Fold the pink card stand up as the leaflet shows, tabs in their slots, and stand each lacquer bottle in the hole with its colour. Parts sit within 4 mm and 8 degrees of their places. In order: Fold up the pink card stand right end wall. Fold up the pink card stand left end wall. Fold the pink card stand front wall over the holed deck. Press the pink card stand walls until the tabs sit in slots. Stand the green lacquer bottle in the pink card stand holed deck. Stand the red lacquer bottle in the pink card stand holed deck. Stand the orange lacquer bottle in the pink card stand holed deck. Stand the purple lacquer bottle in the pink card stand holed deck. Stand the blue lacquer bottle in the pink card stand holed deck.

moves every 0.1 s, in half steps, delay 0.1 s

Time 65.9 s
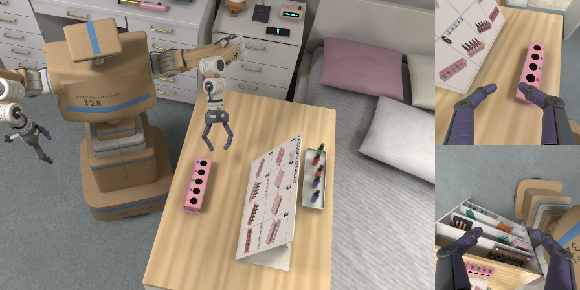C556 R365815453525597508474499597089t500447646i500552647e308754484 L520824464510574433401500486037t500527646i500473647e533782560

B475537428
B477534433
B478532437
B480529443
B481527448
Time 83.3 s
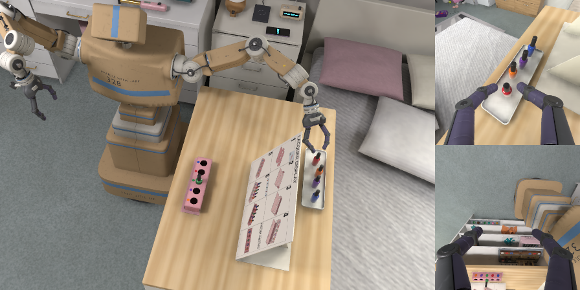C556 R354815499526597497516498599089t500447646i500552647e316755555 L621830473527571435408500461031t500524646i500476647e557779557

L502532495t500495500i500505500
L501522497t500495500i500505500
L500510500t500495500i500505500
Lt500495500i500505500
Lt500495500i500505500
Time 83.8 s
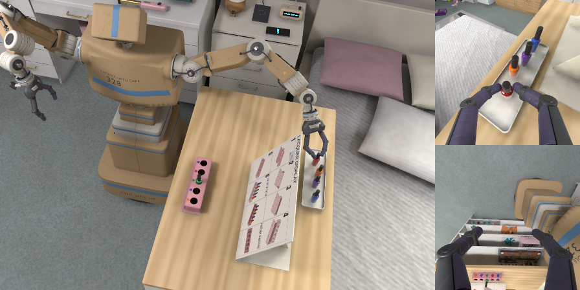C556 R354815499526597497516498599089t500447646i500552647e316754555 L622838471527571435408500461016t500516646i500483647e559781555

Lt500498500i500503500
Lt500496498i500507497
Lt500492496i500514494
Lt500489494i500518491
Lt500489495i500517492
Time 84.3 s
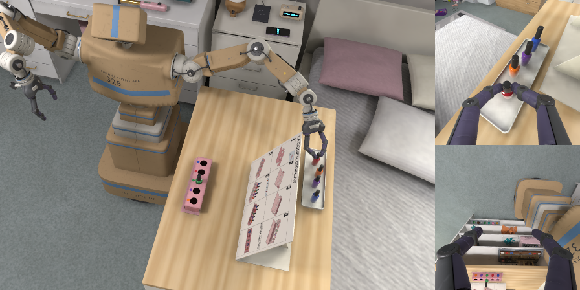C556 R354815499526597497516498599089t500447646i500552647e316754555 L622838471528571435408500461010t500513646i500486646e559781555

Li500517493
Lt500489496
L495492503
L484470508
L469444513500502500500
L442440526500504500500
L418452533500506500500
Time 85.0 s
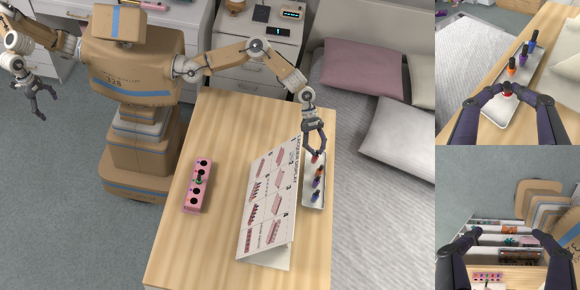C556 R354815499525597497516498599089t500447646i500552647e316754555 L619833472527571435408500461009t500513646i500486646e557777557

L406468539500508500500
L400480542501508502500
L399490540501508502500
L395492536501510502500e473498569
L395494527501514502500e490524563
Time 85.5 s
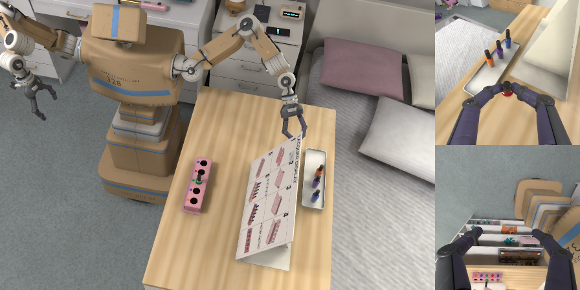C556 R354815499525597497516498599089t500447646i500552647e316754555 L596826481524570433406501466009t500513646i500486646e547767575

L394494516501516502500e503538552
L395494504501520502500e514544533
L394494492501524502500e527550514
L394496478501528502500e539554488
L398496465501530502500e540540467
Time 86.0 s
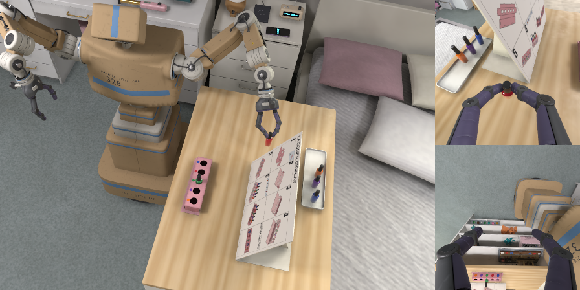C556 R354815499526597497516498599089t500447646i500552647e316754555 L569825484514570430402501480009t500513646i500486646e548776588

L403496452501532502500e534518450
L409496446500532500500e526502439
L411496441500532500500e519488433
L414496437499532503500e513486427
L416496432499532503500e514490415
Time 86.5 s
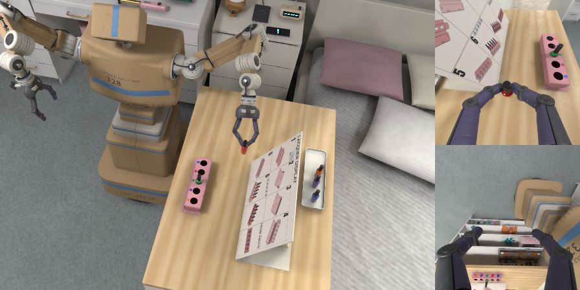C556 R354815499525597497516498599089t500447646i500552647e316754555 L545825472496571430400501507009t500513646i500486646e555780576

L422496431498530501500
L422498431498528501500
L419500435498526501500
L412502456498524501500
L405502478498522501500
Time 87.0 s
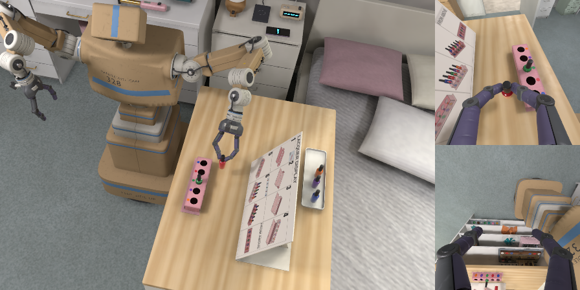C556 R354815499525597497516499599089t500447646i500552647e316754555 L523825454477571434405500532009t500513646i500486646e557778553

L420502495498518501500
L444500503498514501500
L470498506
L485498505
L493498504
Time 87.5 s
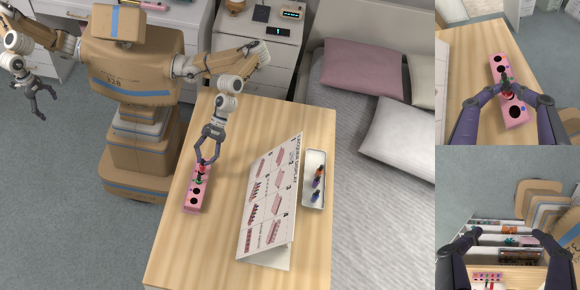C556 R354815499525597497516498599089t500447646i500552647e316754555 L506827451468571437411500545009t500513646i500486646e555775545

hold
hold
L499496503
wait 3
L499500503
L500502504
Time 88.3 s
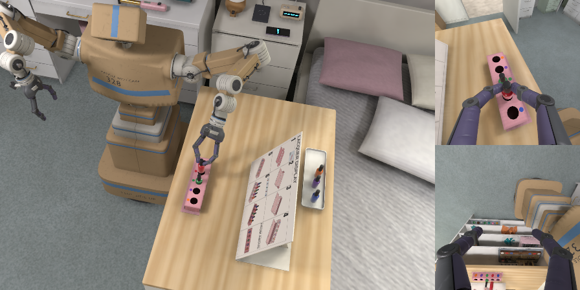C556 R354815499526597497516498599089t500447646i500552647e316754555 L505827451468571437411500545009t500513646i500486646e555775545

L500506504
L500508504
L499510503
L499510503
L499506503
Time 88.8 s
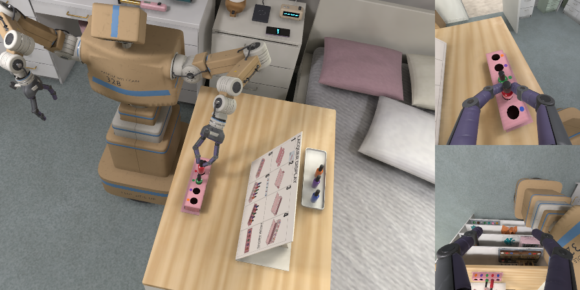C556 R354815499526597497516498599089t500447646i500552647e316754555 L505830451468571437411500545009t500513646i500486646e555776544

hold
hold
L499510503
L499522503
L499528503
L499526503
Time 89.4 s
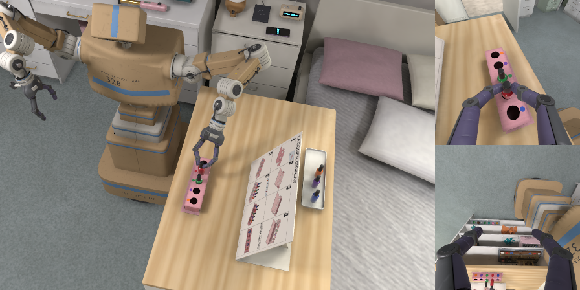C556 R354815499526597497516498599089t500447646i500552647e316754555 L505833451468571437411500545009t500513646i500486646e556778543

L500522504
L500514504
hold
hold
hold
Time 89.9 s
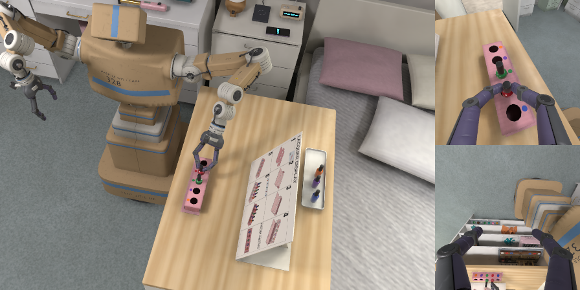C556 R354815499526597497516498599089t500447646i500552647e316754555 L505839451468571437411500545009t500513646i500486646e558782542

Lt500494498i500509497
L499494503t500499500i500501500
L500486504t500502500i500498500
L501472506t500504500i500496500
L503450512t500511499i500490499
L511436513t500513500i500489500
L533444504500494500500t500509500
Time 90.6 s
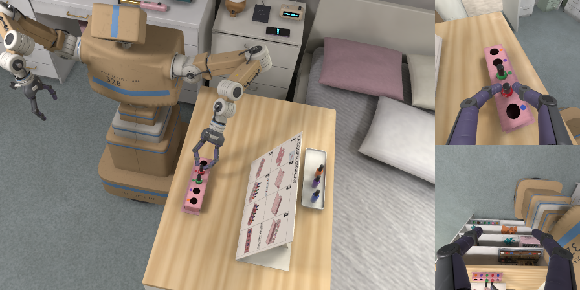C556 R354815499526597497516498599089t500447646i500552647e316754555 L506834452468571437411500545020t500518646i500482646e557779544

L561468497500488500500
L584482503500480500500
L595486521499476498500
L589490546501474497500
L580494568502472499500
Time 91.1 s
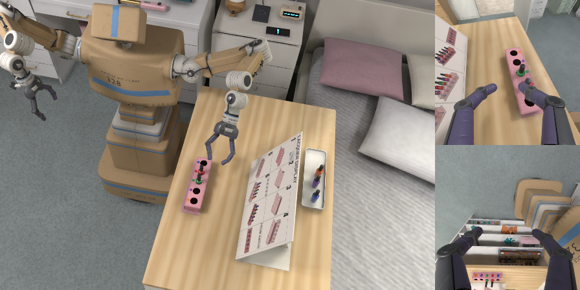C556 R354815499526597497516498599089t500447646i500552647e316754555 L522825453475570433406500534037t500527646i500473647e558779553

L575496577500470500500
L580498577499468498500
L583498571501468497500
L584498563502466499500
L587498560502466499500
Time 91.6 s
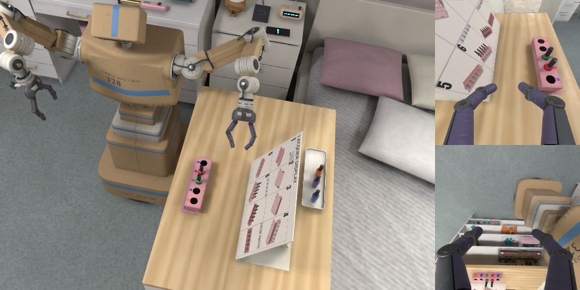C556 R354815499526597497516498599089t500447646i500552647e316754555 L544825471494570429400500509037t500527646i500473647e556782575

L591498554502468499500
L595496545502470499500
L597496535502474499500
L600498522502478499500
L605498511499480498500
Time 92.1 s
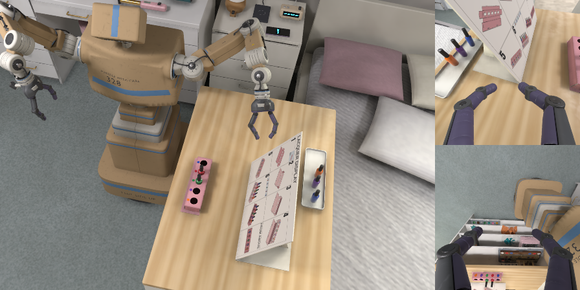C556 R354815499526597497516498599089t500447646i500552647e316754555 L569825483513571430402499482037t500527646i500473647e552782586

L606498499499484498500
L606498488499488498500
L602498477
L600498469499494498500
L594500456499494498500e511478412
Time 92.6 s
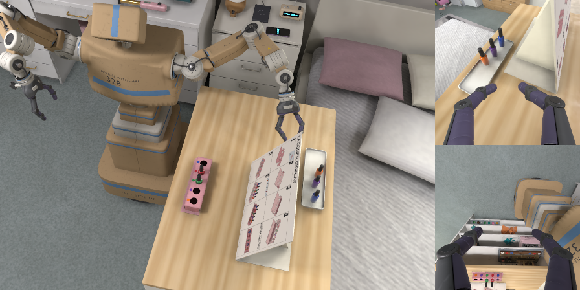C556 R354815499526597497516498599089t500447646i500552647e316754555 L596825482520571432404499470037t500527646i500473647e555781578

L591500445499494498500e505472395
L576502432501494497500e502484386
L564504422499494498500e501502379
L540508432498494496500e498512405
L520506450e498514436
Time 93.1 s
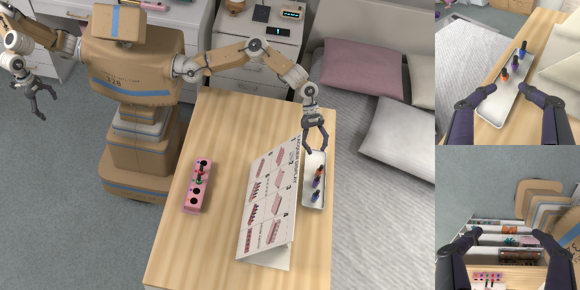C556 R354815499526597497516499599089t500447646i500552647e316754555 L618826467523572434406499466037t500527646i500473647e557777551

L507500470
L501498484497498499500
hold
L497500499
hold
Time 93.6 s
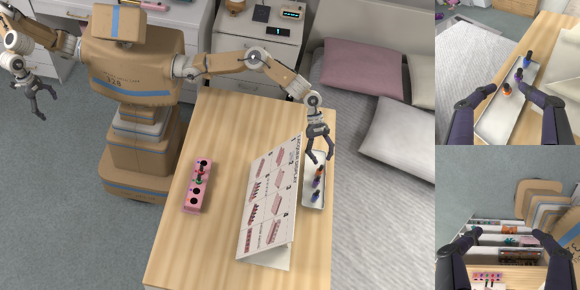C556 R354815499526597497516499599089t500447646i500552647e316754555 L622828459526571434407500464037t500527646i500473647e556779542

hold
hold
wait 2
L500508500t500495500i500505500
L503522496
L504534494t500495500i500505500
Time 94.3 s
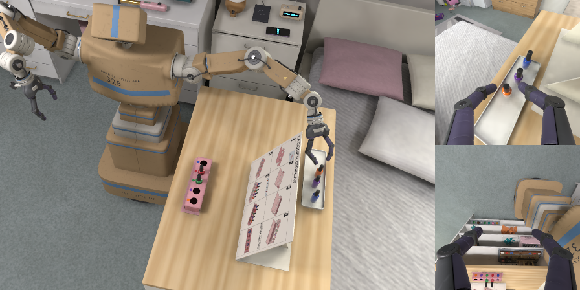C556 R354815499526597497516498599089t500447646i500552647e316754555 L622829458526571434407500464035t500526646i500474647e557780542

L504536494t500495500i500505500
L503530496t500495500i500505500
L501520497t500495500i500505500
L498508501t500495500i500505500
L496500502t500495500i500505500
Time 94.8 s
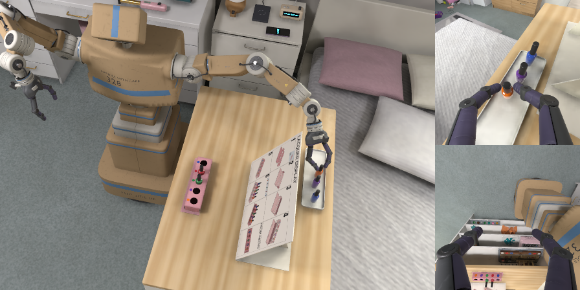C556 R354815499526597497516498599089t500447646i500552647e316754555 L623838457526571434407500464019t500518646i500482647e558785540

Lt500495500i500505500
Lt500498500i500501500
Lt500497498i500507497
L499498503t500492496i500514494
Lt500489495i500519492
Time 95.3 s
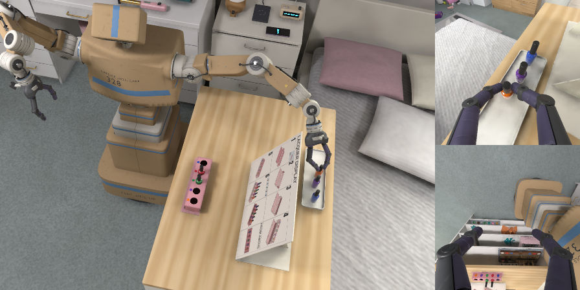C556 R354815499526597497516498599089t500447646i500552647e316754555 L623838456526571434407500464011t500513646i500486647e558785540

Li500517493
L497496504
Lt500489495
L498490505
L496464511
L492436524500502500500
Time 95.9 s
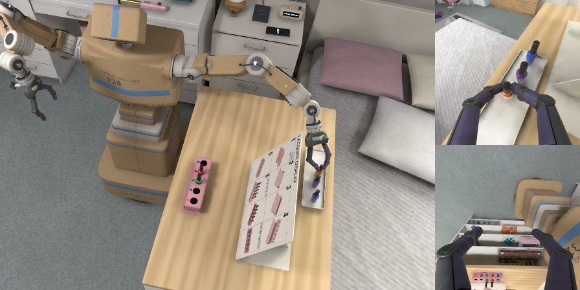C556 R354815499526597497516498599089t500447646i500552647e316754555 L623838457526571434407500464009t500513645i500487646e558785540

L483432553500504500500
L472448578500504500500
L451470586500506500500e483456602
L426486581e473456604
L407494565501504502500
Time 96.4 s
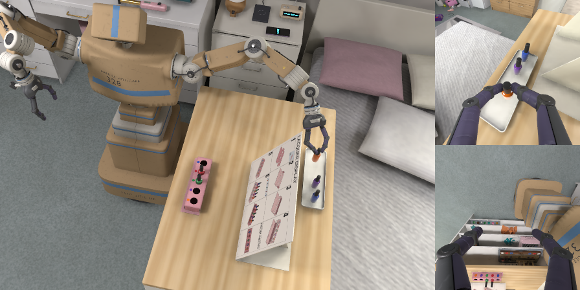C556 R354815499526597497516498599089t500447646i500552647e316754555 L618826470524570433406501467009t500513645i500487646e555775556

L398496552501506502500
L393496541501506502500
L390496534501506502500
L384496523501510502500e477502558
L388496512501514502500e498526550
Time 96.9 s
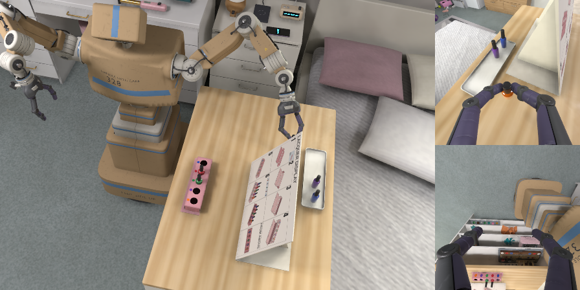C556 R354815499525597497516498599089t500447646i500552647e316754555 L592825483522570432405501470009t500513645i500487646e546767578

L386496500501518502500e513542536
L390496489501520502500e523544515
L389498474503526501500e538550491
L395496462503530501500e546546466
L400496451501532502500e541528447
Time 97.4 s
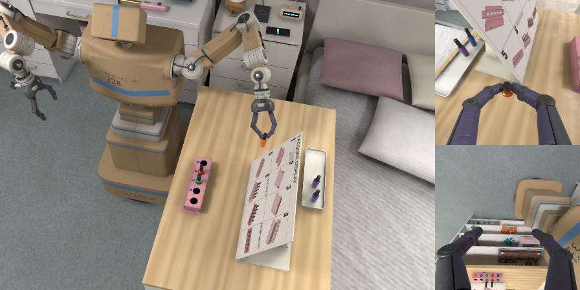C556 R354815499526597497516498599089t500447646i500552647e316754555 L564825482511570430401500485009t500513645i500487646e549777586

L407496441500532500500
L414496433500532500500e519488424
L419496426498530501500e513486413
L428496417498524501500
L436496411498522501500
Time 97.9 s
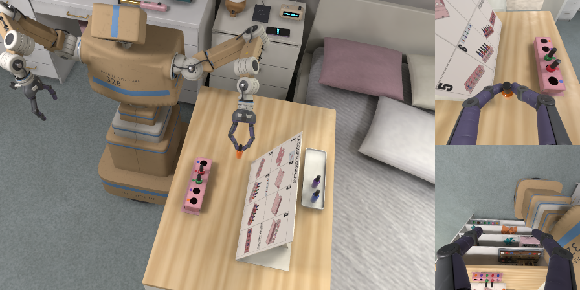C556 R354815499525597497516498599089t500447646i500552647e316754555 L540825466492571430401500512009t500513645i500487646e556778569

L444496407498518501500
L451494404498516501500
L454494400498512501500
L455496399497510499500
L446496404497508499500
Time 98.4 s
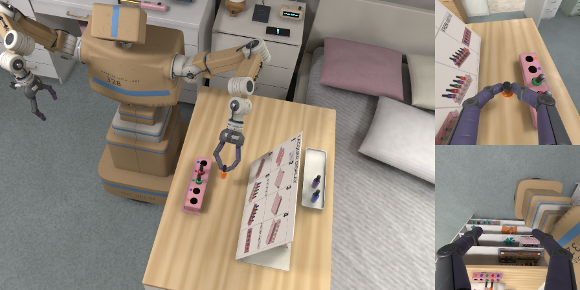C556 R354815499525597497516499599089t500447646i500552647e316754555 L526825441481572433404500527009t500513645i500487646e553774543

L436498414496506500500
L417500431
L407502452
L417500476498498501500e457490452
L439500494498496501500
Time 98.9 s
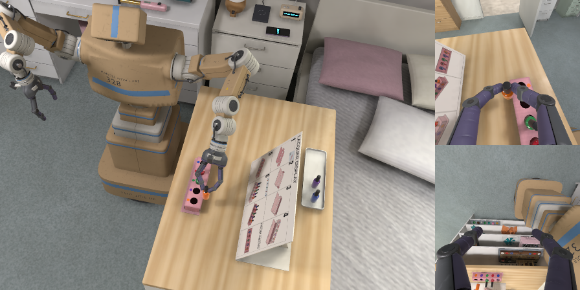C556 R354815499525597497516499599089t500447646i500552647e316754555 L508826421478571433405500531009t500513645i500487646e539767522

L468498502
L481498503
hold
hold
L499496503
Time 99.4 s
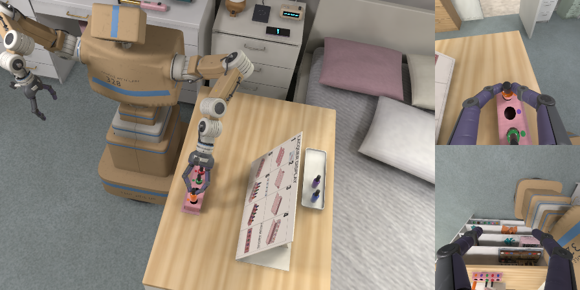C556 R354815499526597497516498599089t500447646i500552647e316754555 L499827419479571432404500529009t500513645i500487646e535766518

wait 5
L501500502
L503502501
L503506501
L501508502
L499512503
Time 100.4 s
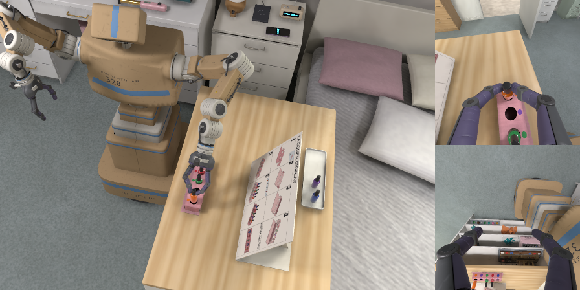C556 R354815499526597497516498599089t500447646i500552647e316754555 L500828419479571432404500529009t500513645i500487646e535766518

L499510503
L499506503
hold
hold
hold
L499508503
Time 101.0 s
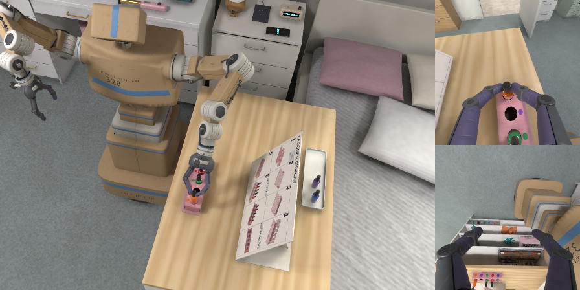C556 R354815499526597497516498599089t500447646i500552647e316754555 L500831419479571432404500529009t500513645i500487646e536767517

L499522503
L499530503
L499528503
L499520503
L500512504
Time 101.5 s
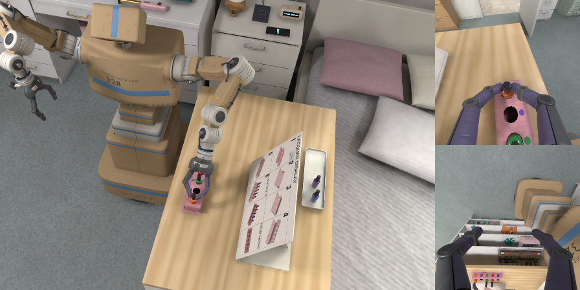C556 R354815499526597497516498599089t500447646i500552647e316754555 L499837419479571432404500530009t500513645i500487646e537769516

L500506504
hold
hold
Lt500492497i500513495
L501492502t500497499i500504499
L500484504t500501500i500499500
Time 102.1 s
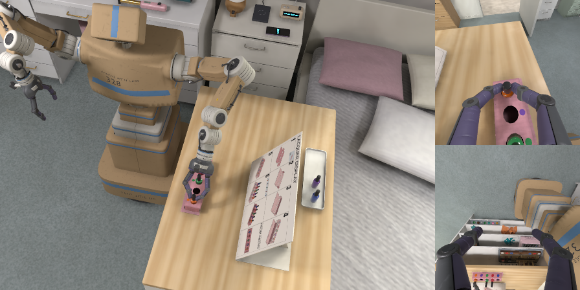C556 R354815499526597497516498599089t500447646i500552647e316754555 L499839419479571432404500530010t500513645i500487646e537770515

L501472506t500503500i500497500
L501452511t500505500i500495500
L509434514t500513500i500487500
L534446510496502502500t500511500i500490500
L563470507492504502500
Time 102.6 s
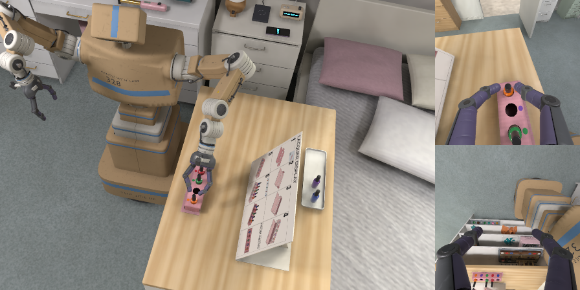C556 R354815499526597497516498599089t500447646i500552647e316754555 L501828421479570432405500530029t500523646i500477647e537767519

L584486521490504503500t500502500
L590486547490502503500
L578488573492498502500e571554581
L562492590494494501500
L547496597496490500500e550554589
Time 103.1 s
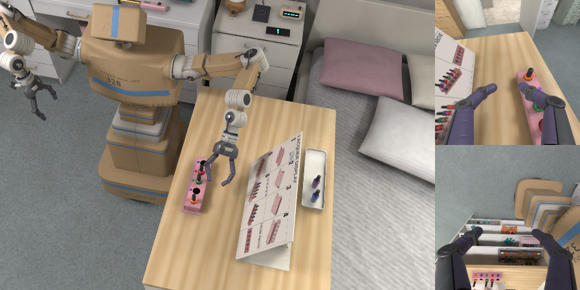C556 R354815499526597497516498599089t500447646i500552647e316754555 L522825432476564427405500531037t500527646i500474647e552776535

L538498597498490501500e528526593
L541498602498488501500e512508606
L547498602498484501500
L555498598500480500500
L563500596500478500500
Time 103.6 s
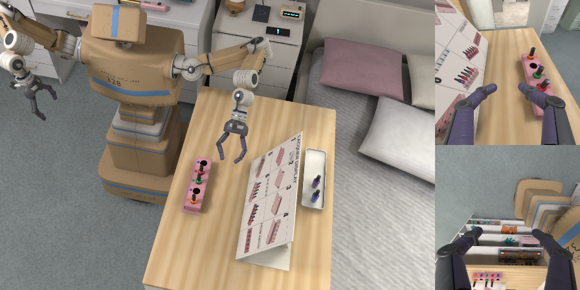C556 R354815499526597497516498599089t500447646i500552647e316754555 L533825456484561422402500520037t500527646i500474647e560784561

L568500589500476500500e477508598
L573498582500474500500e474514588
L581498574500470500500e470506575
L588498566502468499500e465492561
L593496555502470499500e472490543
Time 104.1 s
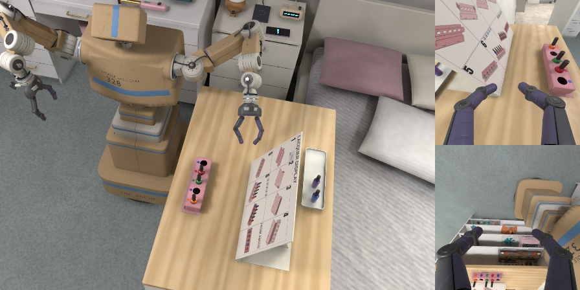C556 R354815499526597497516498599089t500447646i500552647e316754555 L553825477502560420400499497037t500527646i500474647e553786587

L596498542502474499500
L603498528500478500500
L607500514499482498500
L605500500499486498500
L604500489501490497500
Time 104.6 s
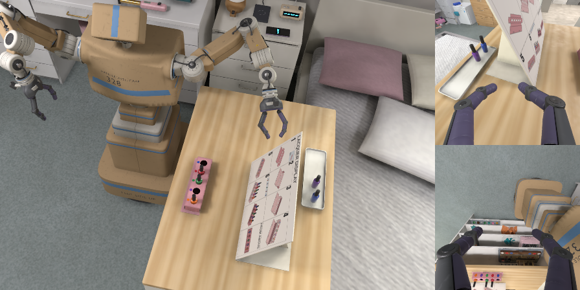C556 R354815499526597497516498599089t500447646i500552647e316754555 L580826484517560422402500478037t500527646i500474647e550786593

L604502480
L604502471
L599502461500502500500e529494419
L594502450e524484404
L583502433499504498500e520484386
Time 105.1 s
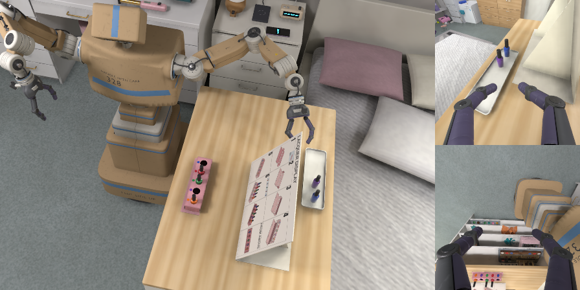C556 R354815499526597497516499599089t500447646i500552647e316755555 L606827477518561423403499477037t500527646i500474647e557785578

L570500419496506497500e516496374
L546500408496506497500e511510372
L524500404499506498500
L505502420499506498500
L494502443497504499500
